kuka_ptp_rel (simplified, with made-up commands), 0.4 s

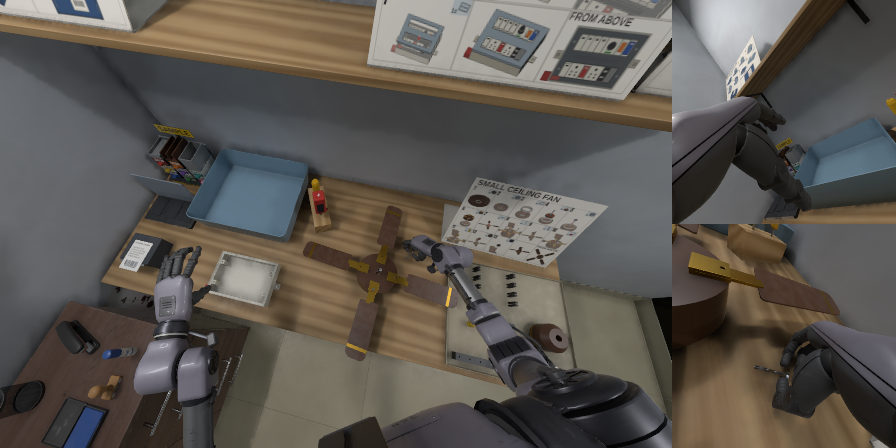R joints -10 26 81 54 -40 -30, 378 -402 -2, -3 13 -99, 97 23 0, 7, tips 16 31 109, 22 61 110, 5 44 74, -11 40 66, -27 37 59. L joints -25 17 131 12 -23 4, 448 280 328, 70 -12 -71, -70 12 -71, 96, tips 15 12 123, 26 -105 124, 5 -106 125, -16 -106 122, -40 -102 103. Torso joints 625. Base. Head -18 66. Camera 217 -18 915, 39 -13 -91, -31 -95 0

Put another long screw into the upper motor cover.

R: GRIP(0.1)
R: SET_thumb({thumb_x 0.2, thumb_y 4.9, thumb_z -0.4})
R: SET_index({index_x -0.3, index_y -6.9, index_z 0.0})
L: PTP_REL {A1 0.00, A2 0.03, A3 0.00, A4 -0.02, A5 0.01, A6 0.05}
